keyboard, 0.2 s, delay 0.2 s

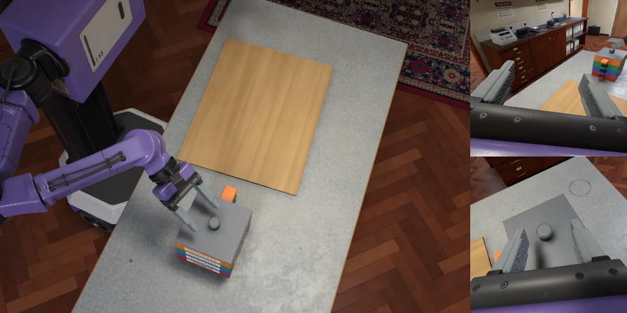R -40 1103 401, 61 61 -50, -63 -1 -78, 63. L 132 956 982, 38 7 -92, -90 28 -34, 94. Base. Camera 2101, 3 89 45, 100 -3 0

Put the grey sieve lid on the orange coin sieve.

R> a32 r16 s15 z15
